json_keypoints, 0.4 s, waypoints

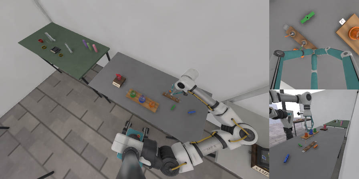R 554 -215 163, -1 1 -100, 0 100 1, 4, tips 0 -10 198, 7 4 197, -6 4 197. Base. Camera 137 12 943, 40 14 -91, 33 -95 -1
{"arm": {"points": [554.1, -216.2, 282.6, 553.5, -227.5, 162.6, 553.5, -203.4, 162.7], "thumb": [0.0, -9.9, 197.7], "index": [7.0, 3.8, 196.9], "middle": [-6.3, 4.0, 196.9]}, "base": [0.0, 0.0, 0.000]}

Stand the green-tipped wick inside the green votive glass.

{"arm": {"points": [584.2, -252.2, 256.2, 584.1, -270.2, 136.2, 584.1, -234.2, 136.2], "thumb": [0.0, -14.4, 199.8], "index": [12.1, 6.7, 199.6], "middle": [-12.1, 7.0, 199.2]}, "base": [0.0, 0.1, 0.000]}
